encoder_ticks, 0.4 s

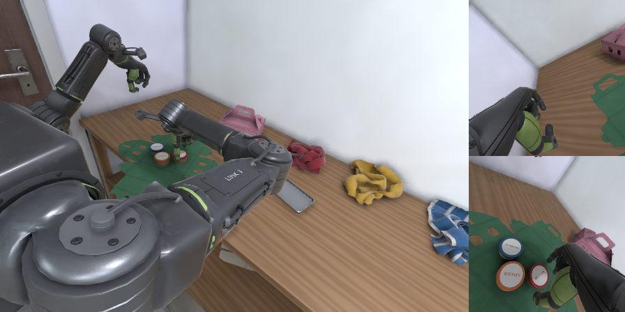R joints 77 12 -89 92 -136 70 -116, 511 71 46, 0 0 -100, 93 37 0, 43, tips 15 7 124, 15 87 125, 6 44 74, -10 40 66, -21 39 60. L joints 50 26 -9 90 20 -99 17, 599 331 162, 2 1 -100, -98 -21 -2, 18, tips 17 -24 106, 17 -70 108, 6 -44 75, -10 -40 66, -21 -39 59. Torso joints 368. Base. Camera -2 -341 540, 73 30 -61, 46 -88 12
2923,2190,1031,3097,502,2843,733,43,15,7,124,15,87,125,6,44,74,-10,40,66,-21,39,60,2619,2346,1941,3077,2278,917,2240,18,17,-24,106,17,-70,108,6,-44,75,-10,-40,66,-21,-39,59,368,0,0,2048

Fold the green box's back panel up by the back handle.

2920,2247,1063,3148,535,2828,723,17,15,25,124,15,68,125,6,44,74,-10,40,65,-21,39,60,2691,2232,1851,2933,2192,992,2293,18,17,-24,106,17,-70,108,7,-44,75,-9,-40,66,-21,-39,60,368,0,0,2048
